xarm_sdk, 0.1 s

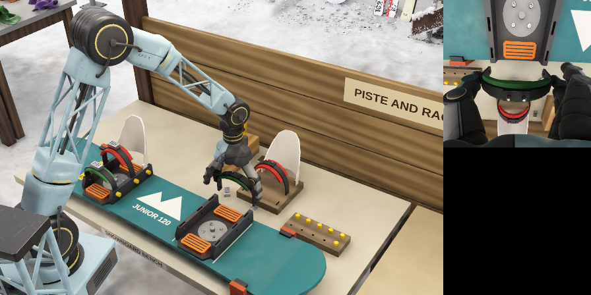R 561 -317 162, 0 0 -100, 28 96 0, 136, tips 0 -82 177, 30 95 176, 0 78 179, -30 95 176. Base. Camera -652 -810 1239, 75 33 -58, 36 -93 -6
arm.set_servo_cartesian([560.8, -317.3, 162.1, -180.0, 0.0, 163.5])
arm.set_gripper_position(759)
arm.move_thumb(0.0, -81.7, 176.6)
arm.move_index(30.3, 95.0, 176.4)
arm.move_middle(0.0, 77.6, 178.7)
arm.move_ring(-30.3, 94.7, 176.0)
base.move(0.0, 0.0, 0.0)

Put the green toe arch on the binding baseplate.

arm.set_servo_cartesian([502.1, -298.2, 174.0, -180.1, -0.7, 163.4])
arm.set_gripper_position(676)
arm.move_thumb(0.0, -35.7, 178.4)
arm.move_index(30.3, 95.8, 175.9)
arm.move_middle(0.0, 8.5, 171.8)
arm.move_ring(-30.3, 94.5, 176.1)
base.move(-0.1, 0.0, 0.0)
